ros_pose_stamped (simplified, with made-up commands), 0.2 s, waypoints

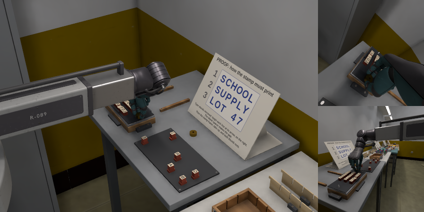R 610 193 56, -1 -1 -100, -14 99 -1, 17, tips 14 32 121, 24 64 122, 6 64 122, -8 30 74, -17 31 66. Base. Camera 175 -1033 963, 32 76 -56, 91 -41 -4
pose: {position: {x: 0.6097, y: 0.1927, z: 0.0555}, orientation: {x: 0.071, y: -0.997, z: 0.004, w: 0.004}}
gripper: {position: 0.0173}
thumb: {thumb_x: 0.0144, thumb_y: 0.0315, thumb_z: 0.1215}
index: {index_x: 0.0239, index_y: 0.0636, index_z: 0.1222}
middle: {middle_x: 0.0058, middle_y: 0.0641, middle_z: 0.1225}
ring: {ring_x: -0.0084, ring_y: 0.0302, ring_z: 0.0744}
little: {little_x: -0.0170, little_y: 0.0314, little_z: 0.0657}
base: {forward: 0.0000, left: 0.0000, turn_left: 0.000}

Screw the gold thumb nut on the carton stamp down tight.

pose: {position: {x: 0.6084, y: 0.1945, z: 0.0556}, orientation: {x: -0.202, y: -0.979, z: -0.001, w: 0.003}}
gripper: {position: 0.0024}
thumb: {thumb_x: 0.0184, thumb_y: 0.0536, thumb_z: 0.1125}
index: {index_x: 0.0224, index_y: 0.0549, index_z: 0.1202}
middle: {middle_x: 0.0058, middle_y: 0.0541, middle_z: 0.1185}
ring: {ring_x: -0.0084, ring_y: 0.0294, ring_z: 0.0712}
little: {little_x: -0.0160, little_y: 0.0303, little_z: 0.0617}
base: {forward: 0.0002, left: 0.0001, turn_left: 0.000}
